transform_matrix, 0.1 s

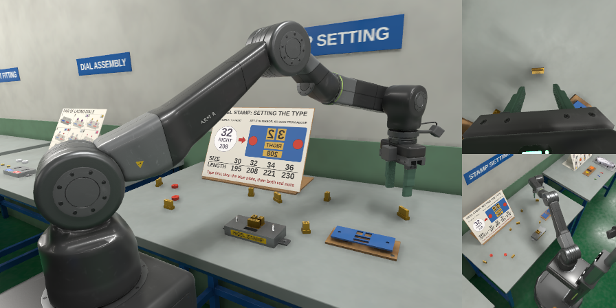R 684 -387 90, -1 0 -100, -74 -67 0, 57. Base. Camera -179 -454 392, 80 55 -24, 55 -83 -5
matrix: 0.668 -0.744 -0.008 0.684 -0.744 -0.668 0.003 -0.387 -0.008 0.004 -1.000 0.090; gripper: 0.057
base: 0.000 0.000 0.000

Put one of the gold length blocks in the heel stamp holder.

matrix: 0.649 -0.761 0.003 0.697 -0.761 -0.649 0.001 -0.401 0.001 -0.003 -1.000 0.076
